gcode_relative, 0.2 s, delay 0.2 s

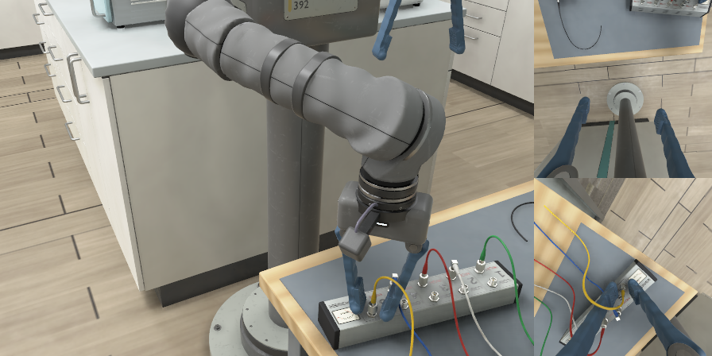R 705 -271 55, 0 0 -100, -72 -69 0, 20. L 416 2 262, 0 0 -100, -24 -97 0, 124. Camera 1103 -607 546, -77 37 -52, 43 90 -1

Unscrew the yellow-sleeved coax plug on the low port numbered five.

T1 G91 G1 X0.0 Y0.0 Z0.0 A0.0 B0.0 C0.0 S0.3
